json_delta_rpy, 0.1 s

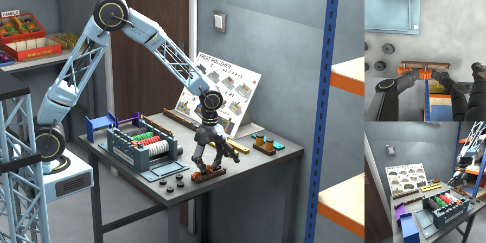R 569 -294 47, -1 0 -100, 100 -3 -1, 25, tips 0 -25 176, 30 113 166, 0 23 178, -30 113 166. Base. Camera -761 -1801 1104, 57 72 -40, 78 -62 0

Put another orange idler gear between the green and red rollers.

{"arm": {"position": {"x": -0.2, "y": 0.1, "z": 13.4}, "rotation": {"roll": 0.0, "pitch": 0.0, "yaw": 2.3}, "grip": 0.07, "index": {"index_x": 0.0, "index_y": -2.4, "index_z": 1.8}, "ring": {"ring_x": 0.0, "ring_y": -2.4, "ring_z": 1.9}}}
